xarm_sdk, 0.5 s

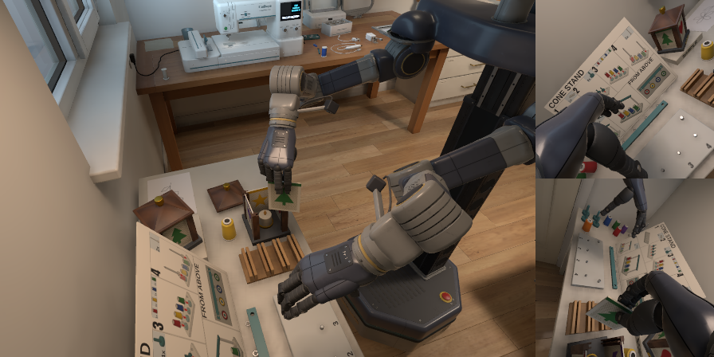R 583 -20 231, 3 4 -100, 60 80 5, 0, tips 16 40 124, 24 53 125, 7 54 125, -10 42 56, -22 41 51. L 652 241 231, 0 0 -100, -92 40 0, 96, tips 15 12 123, 21 -106 124, 4 -106 125, -12 -107 122, -28 -104 102. Camera 834 446 728, -31 -68 -67, -90 43 -2
right.set_servo_cartesian([582.8, -20.2, 231.0, 177.3, 0.2, 143.0])
right.set_gripper_position(0)
right.move_thumb(15.5, 40.2, 124.1)
right.move_index(24.3, 53.3, 125.4)
right.move_middle(7.0, 54.0, 124.9)
right.move_ring(-10.0, 42.2, 56.3)
right.move_little(-21.6, 41.4, 50.9)
left.set_servo_cartesian([652.0, 241.4, 230.8, -180.0, 0.0, -113.5])
left.set_gripper_position(850)
left.move_thumb(15.1, 12.0, 123.1)
left.move_index(21.1, -105.7, 124.2)
left.move_middle(4.0, -106.2, 125.3)
left.move_ring(-12.5, -106.9, 121.5)
left.move_little(-28.1, -104.4, 102.2)

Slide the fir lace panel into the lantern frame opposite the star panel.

right.set_servo_cartesian([596.7, -50.8, 231.2, 177.2, -0.1, 164.5])
right.move_thumb(17.1, 51.1, 120.2)
right.move_index(22.4, 47.3, 122.7)
right.move_middle(6.3, 48.8, 122.2)
right.move_ring(-10.5, 41.7, 56.8)
right.move_little(-21.2, 41.5, 50.8)
left.set_servo_cartesian([652.0, 241.7, 230.8, -180.0, 0.1, -113.5])
